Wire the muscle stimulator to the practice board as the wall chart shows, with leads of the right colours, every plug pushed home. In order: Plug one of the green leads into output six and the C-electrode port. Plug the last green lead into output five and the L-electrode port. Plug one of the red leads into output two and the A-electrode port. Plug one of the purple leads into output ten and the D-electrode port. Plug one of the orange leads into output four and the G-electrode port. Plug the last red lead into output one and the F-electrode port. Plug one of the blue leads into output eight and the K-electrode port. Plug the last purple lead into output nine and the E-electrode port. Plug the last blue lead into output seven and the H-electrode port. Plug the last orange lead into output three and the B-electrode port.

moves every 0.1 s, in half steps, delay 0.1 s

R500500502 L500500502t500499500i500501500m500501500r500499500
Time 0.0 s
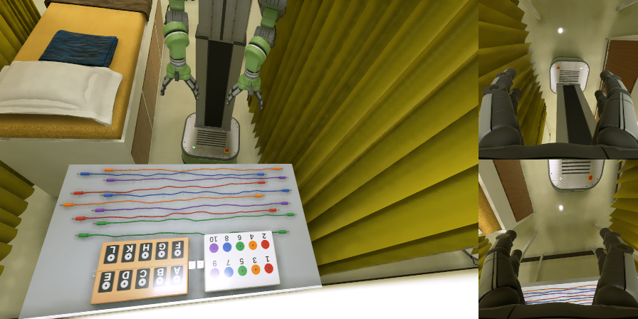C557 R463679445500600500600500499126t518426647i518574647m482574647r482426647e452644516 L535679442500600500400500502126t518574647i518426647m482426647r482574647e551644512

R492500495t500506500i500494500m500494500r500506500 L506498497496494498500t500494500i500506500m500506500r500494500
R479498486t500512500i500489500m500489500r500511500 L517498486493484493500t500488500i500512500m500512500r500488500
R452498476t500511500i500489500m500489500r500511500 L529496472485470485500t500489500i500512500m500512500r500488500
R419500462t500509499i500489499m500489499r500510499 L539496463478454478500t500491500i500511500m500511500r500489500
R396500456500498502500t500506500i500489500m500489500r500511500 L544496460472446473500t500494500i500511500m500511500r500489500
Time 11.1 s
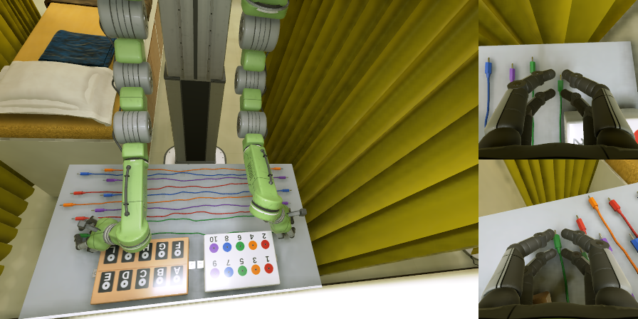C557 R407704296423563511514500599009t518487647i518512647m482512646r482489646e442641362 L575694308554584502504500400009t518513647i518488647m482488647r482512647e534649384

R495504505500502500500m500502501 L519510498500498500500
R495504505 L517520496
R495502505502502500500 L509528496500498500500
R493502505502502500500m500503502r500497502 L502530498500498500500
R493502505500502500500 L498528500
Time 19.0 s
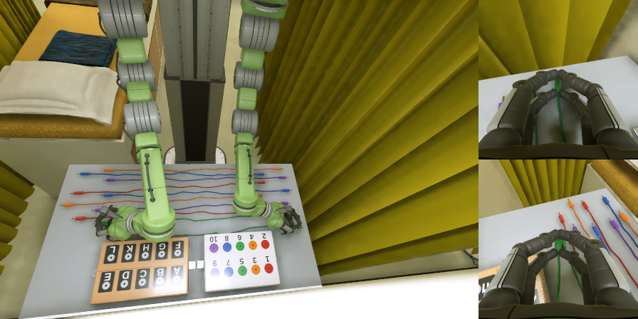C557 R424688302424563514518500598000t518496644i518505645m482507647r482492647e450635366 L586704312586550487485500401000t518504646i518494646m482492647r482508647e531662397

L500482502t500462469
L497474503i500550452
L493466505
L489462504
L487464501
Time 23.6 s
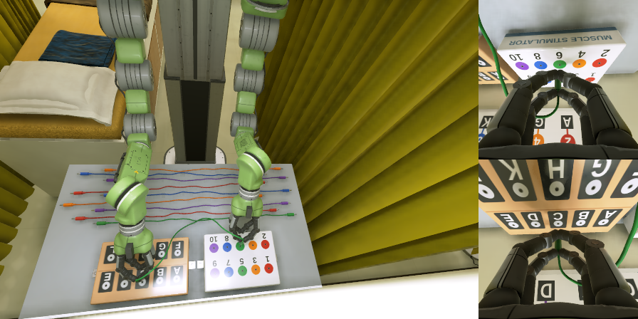C557 R458685268506581442599500510000t518496644i518505645m482507647r482492647e440659376 L531679296502584446600499502000t518503646i518494646m482492647r482508647e530665397

R502506500 L502506500
R502512498 L504512499498500500500
R501514496 L506516499
R500514498 L506516501498500500500
R500514500 L502514502
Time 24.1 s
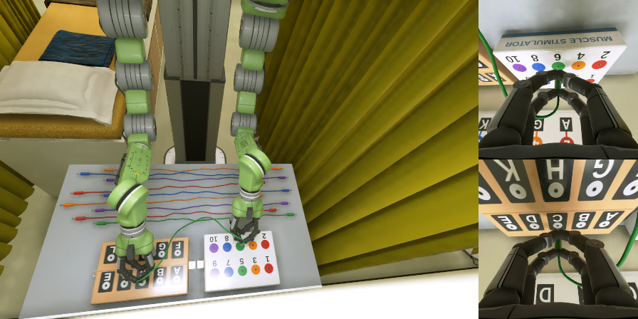C557 R458687268506581442599500510000t518496644i518505645m482507647r482492647e441659376 L532681295502584445600499502000t518503646i518494646m482492647r482508647e530666398

R500512502 L500512502
R500510502 L500510502
R500510502 L500508502
R500508502 L500508502
R499506504 L500508502
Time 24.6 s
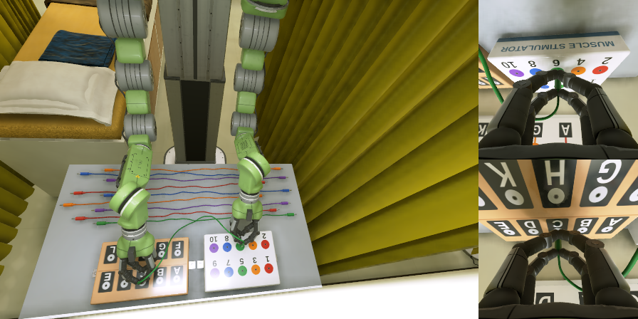C557 R458691267506581442599500510000t518496644i518505645m482507647r482492647e440660377 L533685295502583445600499502000t518503646i518494646m482492647r482508647e530667399

R499504504
L502506502500500500500
hold
L502502502
R500502500
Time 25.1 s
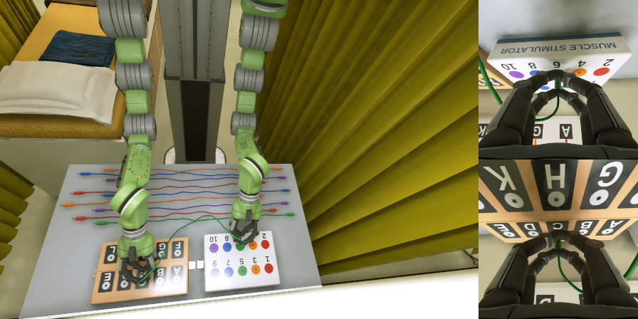C557 R458691267506581441599500510000t518496644i518505645m482507647r482492647e440660377 L532686295502583444600499501000t518503646i518494646m482492647r482508647e530667400

R500508500 L502508502
R500514502 L502516500
R500520502 L502522500
R500522500 L502522500
R500526500 L502526500
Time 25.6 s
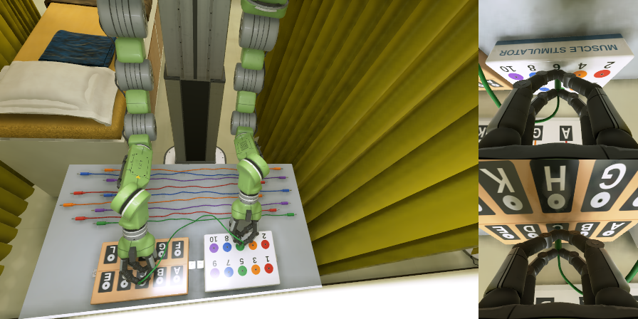C557 R458693267506580441599500510000t518496644i518505645m482508647r482492647e440661377 L532687295502583444600499501000t518503646i518494646m482492647r482508647e530668400

R500534500 L502532498
R500540498 L500538498
R500540498 L501534496
R501538496 L503534497
L503534497
